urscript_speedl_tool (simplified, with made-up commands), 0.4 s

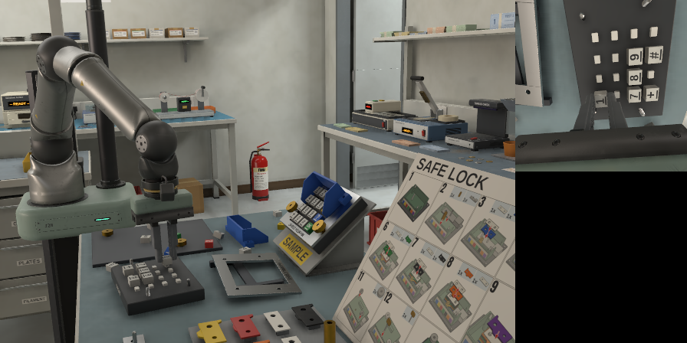R -192 378 998, 1 100 -1, -92 0 -40, 17. Base. Camera 428, -1 21 98, 100 3 0

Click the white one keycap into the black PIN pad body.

speedl(in_tool([0.000, 0.000, 0.031, 0.00, 0.00, 0.00]), a=5)
rq_move(237)
set_base([0.000, 0.000, 0.000])
